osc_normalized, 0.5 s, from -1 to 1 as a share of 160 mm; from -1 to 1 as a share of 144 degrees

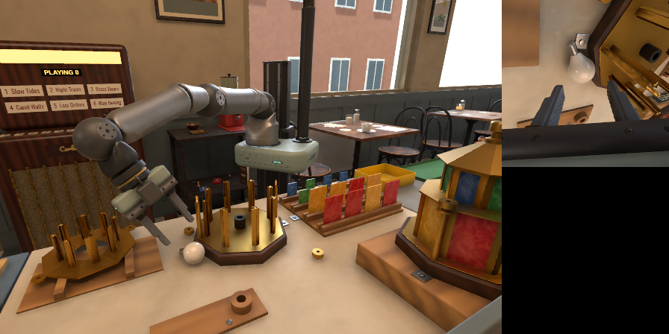R 718 129 77, -27 46 -85, -87 26 42, 54. Base. Camera 1059 485 362, -84 -45 -32, -47 89 -2

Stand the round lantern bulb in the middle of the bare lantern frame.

[0.000, -0.003, -0.066, 0.000, 0.000, 0.000, 0.02, 0.000, 0.000, 0.000]
